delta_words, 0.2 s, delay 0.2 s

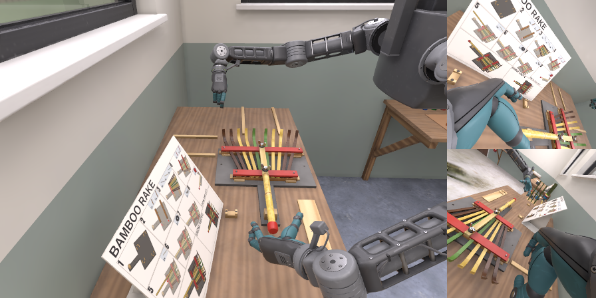R -6 469 1091, 0 100 0, -4 0 -100, 25, tips 16 19 106, 16 75 108, 6 43 74, -10 40 66. L 127 503 458, 18 24 95, 90 -43 -6, 96, tips 15 13 123, 23 -103 125, 6 -106 125, -10 -40 66. Base. Camera 650, 0 54 84, 100 0 0

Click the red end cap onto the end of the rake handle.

done
